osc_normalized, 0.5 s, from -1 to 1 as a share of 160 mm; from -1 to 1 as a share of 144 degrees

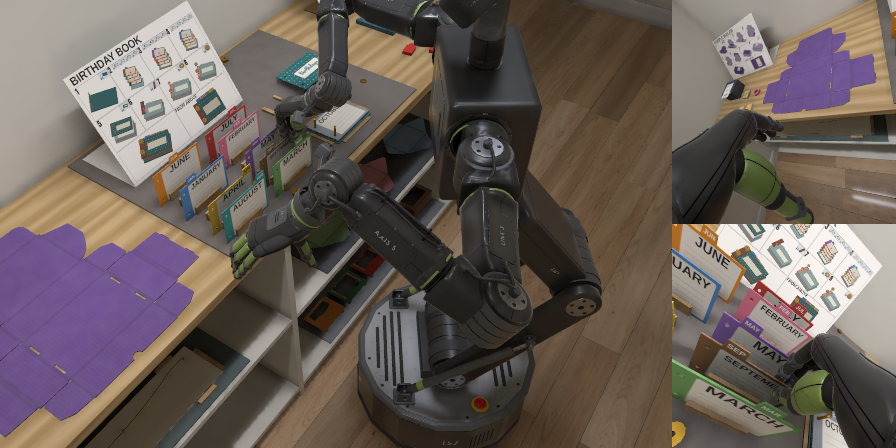R 428 -175 900, 9 -6 -99, 82 -56 11, 0, tips 15 41 124, 21 54 126, 4 54 126, -13 54 123, -28 52 109. L 402 391 1098, 0 -1 -100, -100 0 0, 96, tips 15 12 123, 21 -106 124, 4 -106 125, -13 -107 122, -28 -104 102. Base. Camera 274 1145 1990, 2 -69 -73, -100 -2 -2

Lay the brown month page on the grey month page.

[-0.011, -0.008, 0.504, 0.002, 0.004, 0.025, 1.00, 0.012, 0.083, -0.056, -0.003, -0.055, -0.024, 0.003, -0.032, -0.013, 0.001, -0.010, -0.015, 0.000, 0.000, 0.000, -0.002, 0.002, 0.000, 0.000, 0.000, 0.000, -1.00, 0.000, 0.000, 0.000, 0.000, 0.000, 0.000, 0.000, 0.000, 0.000, 0.000, 0.000, 0.000, 0.000, 0.000, 0.000, 0.000, 0.000, 0.000]
